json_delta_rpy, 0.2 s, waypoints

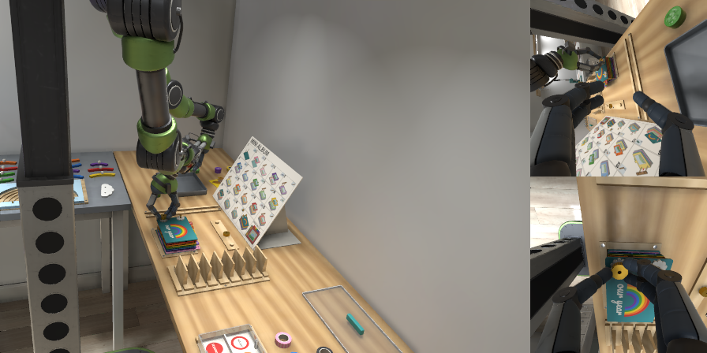R 226 185 872, 1 0 -100, 99 13 1, 14, tips 0 -17 144, 12 14 146, -12 14 146. L 400 434 949, -52 -69 -50, 24 45 -86, 40, tips 0 29 146, 12 -28 147, -12 -28 147. Base. Camera -83 -1160 1629, 41 82 -39, 91 -40 12

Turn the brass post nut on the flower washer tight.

{"right": {"position": {"x": -0.5, "y": -0.2, "z": 0.4}, "rotation": {"roll": 0.4, "pitch": 0.1, "yaw": -34.4}, "grip": 0.00, "thumb": {"thumb_x": 0.0, "thumb_y": 12.8, "thumb_z": -5.0}, "index": {"index_x": 0.0, "index_y": -10.5, "index_z": -3.7}, "middle": {"middle_x": 0.0, "middle_y": -9.1, "middle_z": -3.4}}, "left": {"position": {"x": -0.2, "y": -0.1, "z": 0.2}, "thumb": {"thumb_x": 0.0, "thumb_y": -0.5, "thumb_z": -0.1}, "index": {"index_x": 0.0, "index_y": 0.6, "index_z": -0.1}, "middle": {"middle_x": 0.0, "middle_y": 0.6, "middle_z": -0.1}}, "base": {"forward": 0.0, "left": -0.1, "turn_left": 0.0}}
